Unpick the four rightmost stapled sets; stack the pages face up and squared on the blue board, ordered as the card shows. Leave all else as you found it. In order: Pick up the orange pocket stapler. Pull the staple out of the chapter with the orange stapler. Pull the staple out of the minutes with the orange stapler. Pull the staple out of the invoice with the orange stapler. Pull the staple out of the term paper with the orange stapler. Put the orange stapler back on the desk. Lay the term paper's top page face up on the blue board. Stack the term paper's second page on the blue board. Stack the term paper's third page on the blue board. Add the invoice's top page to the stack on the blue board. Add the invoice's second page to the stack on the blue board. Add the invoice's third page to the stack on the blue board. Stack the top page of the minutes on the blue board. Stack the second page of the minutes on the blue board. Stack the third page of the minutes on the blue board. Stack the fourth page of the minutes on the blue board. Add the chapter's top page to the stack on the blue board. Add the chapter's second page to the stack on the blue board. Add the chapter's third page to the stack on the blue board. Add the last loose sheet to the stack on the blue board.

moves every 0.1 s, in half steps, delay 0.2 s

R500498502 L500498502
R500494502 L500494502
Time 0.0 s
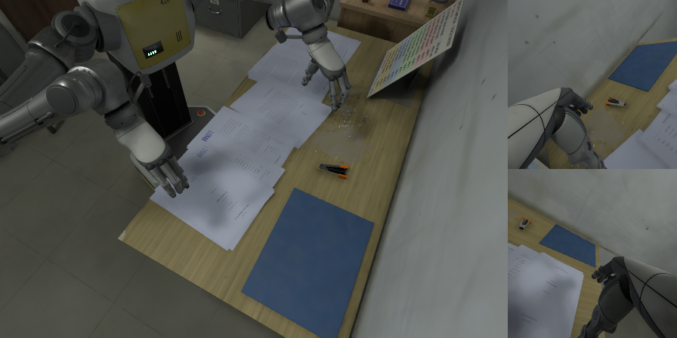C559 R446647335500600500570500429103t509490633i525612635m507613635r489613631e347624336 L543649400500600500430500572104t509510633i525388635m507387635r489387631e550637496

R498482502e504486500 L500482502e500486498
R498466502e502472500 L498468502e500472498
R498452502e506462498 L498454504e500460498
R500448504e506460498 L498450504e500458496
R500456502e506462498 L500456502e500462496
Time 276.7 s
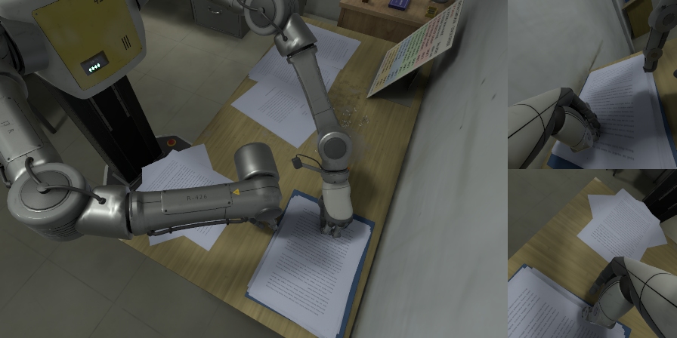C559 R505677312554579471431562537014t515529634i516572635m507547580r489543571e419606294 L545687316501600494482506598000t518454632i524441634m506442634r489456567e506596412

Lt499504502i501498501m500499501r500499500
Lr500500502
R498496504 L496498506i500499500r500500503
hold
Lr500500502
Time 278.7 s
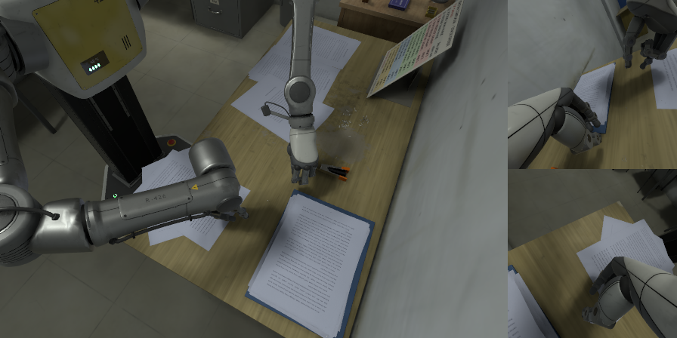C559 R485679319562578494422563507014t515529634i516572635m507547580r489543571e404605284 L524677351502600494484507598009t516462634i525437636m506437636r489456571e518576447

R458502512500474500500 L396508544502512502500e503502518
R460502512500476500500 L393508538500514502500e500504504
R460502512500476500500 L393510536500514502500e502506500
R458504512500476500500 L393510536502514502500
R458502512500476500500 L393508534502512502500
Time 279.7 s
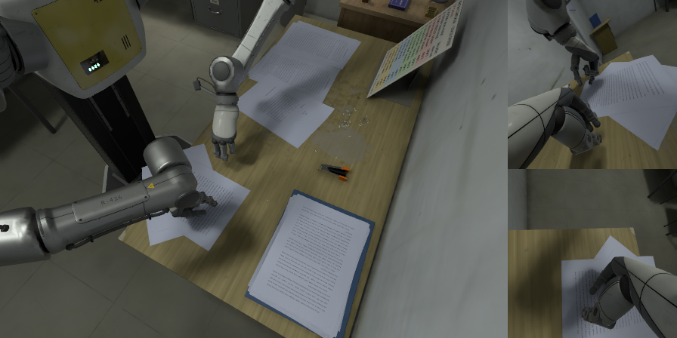C559 R465681325559577522428563472014t515529634i516572635m507547580r489543571e388604277 L471681373500600494505506600009t516462634i525437636m506437636r489456571e519579453

R458502512500476500500 L427528525500510500500
R460502514500476500500 L457544516
R460502514500476500500 L482534507500502502500
R460506514500476500500
R468516511500482500500e486500497
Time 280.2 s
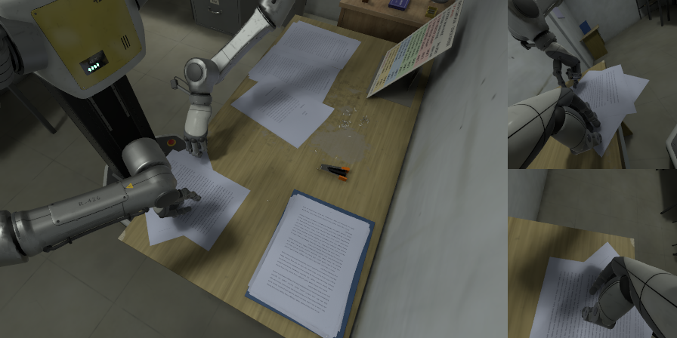C559 R454682329553577535436564457014t515529634i516572635m507547580r489543571e381603275 L452688379499600494512506599009t517462634i525437636m506437636r489456571e519590444

R478524505500488500500 Lt500501501
R487518484500494500500
R491506464
R490498444 Lt500502501
R487498432
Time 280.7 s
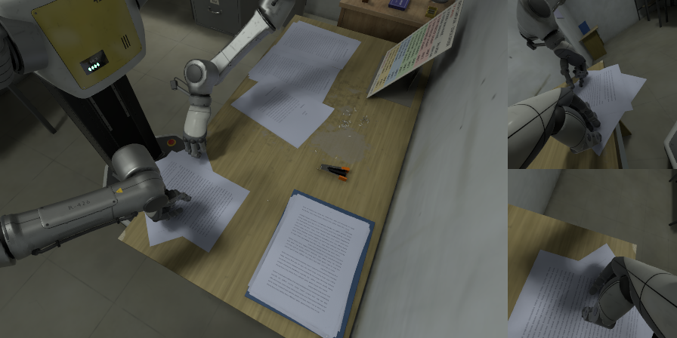C559 R447686328549577541442564450014t515529634i517571635m507547580r489543571e376603274 L452688379499600494513506599008t517461634i525437636m506437636r489456571e519592444

R489500428
R489500426
R489500426i499502501
R487500426 Lt500503501
R487500426 Lt500503500
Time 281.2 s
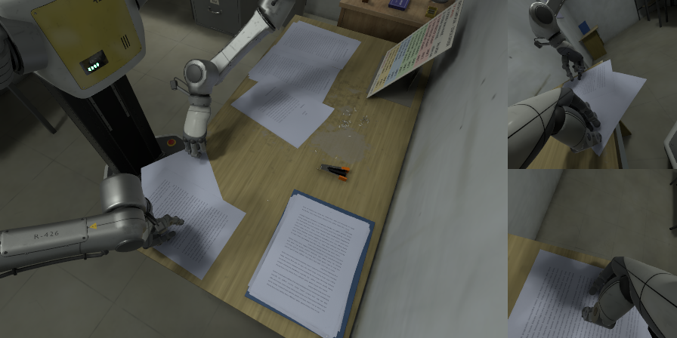C559 R445686310549577542442564450013t515529634i517571635m507547580r489543571e364600272 L452688379499600494513506599008t517461635i525437636m506437636r489456571e519591444

R489500432
R492500456i500504501
R497496486500500498500
R498482498506498492500
R494472494513494485500i499504500
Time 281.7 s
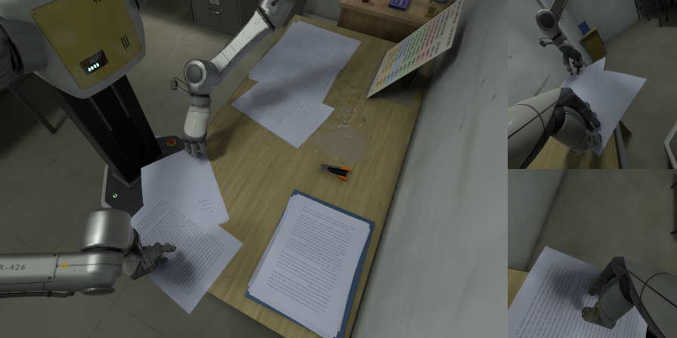C559 R442686295549577542442564450013t515529634i517570635m507547580r489543571e355598272 L452688378499600494513506599009t517462634i525437636m506437636r489456571e519592444

R479476477521490481500i500500499
R466488459525488479500i500499499 Lt499503501
R460496450529486477500i500499500
R460498448529484475500i500499500
R462498447529484475500
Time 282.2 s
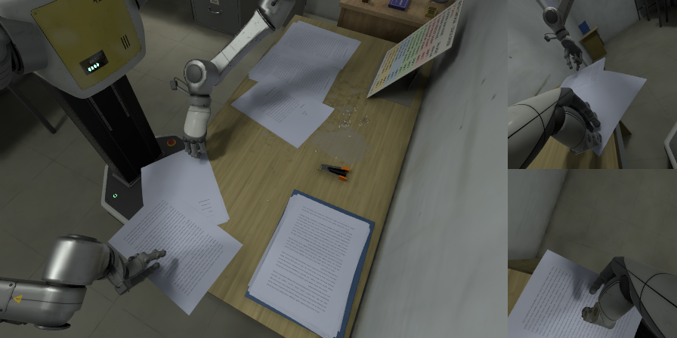C559 R438681289555562557455579458015t515529634i516573635m507547580r489543571e344597273 L452688378499600494513506599009t517462634i525437636m506437636r489456571e519592444

R464500451529484475500
R468506457529484475500e482540507
R475518467529486477500e500550504
R485532479529486477500
R494546490529484477500 Lt499503502
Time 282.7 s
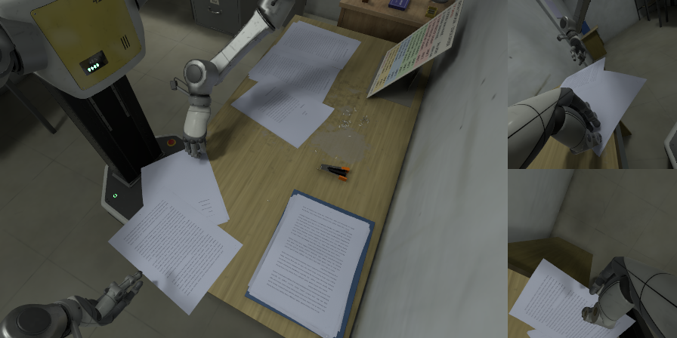C559 R429681277554532577478595476014t515529634i516572635m507547580r489543571e332603276 L452688378499600494513506599009t517462634i525437636m506437636r489456571e519592444

R498552496529484477500
R498548498527486479500
R498530500515492485500
Lt499503500
R500498504500500500500
